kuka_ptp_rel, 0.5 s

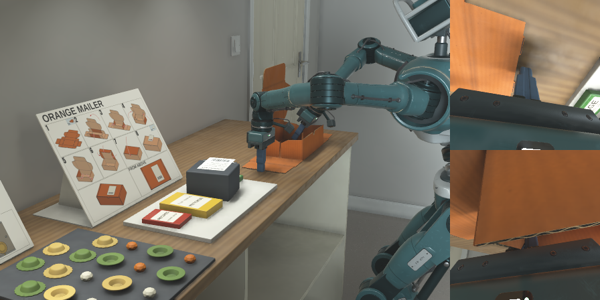R joints 107 29 -121 110 -119 60 -87, 521 -111 19, 54 -1 -84, 1 100 0, 3. L joints 104 51 -115 92 -82 76 -142, 497 299 15, 1 2 -100, 0 100 2, 0. Torso joints 358. Base. Camera -134 1888 548, 41 -87 -27, -90 -43 0

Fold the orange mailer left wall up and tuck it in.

R: PTP_REL {A1 0.04, A2 0.02, A3 0.03, A4 -0.14, A5 0.20, A6 -0.07, A7 -0.23}
R: GRIP(0.0)
L: PTP_REL {A1 -0.95, A2 -1.08, A3 -0.16, A4 -0.30, A5 -0.29, A6 -0.95, A7 0.83}
SET_torso({t1 -1.0})
